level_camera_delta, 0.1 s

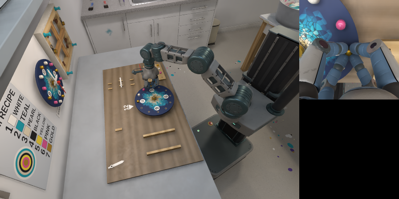R -38 775 755, 0 100 0, 54 0 84, 11, tips 0 -16 157, 15 0 158, 0 14 158, -15 0 158. Base. Camera 839, -5 77 63, 100 6 0

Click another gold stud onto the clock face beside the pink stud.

R500500500500500500489t500513493i480499488m500481489r520499488 B500500500
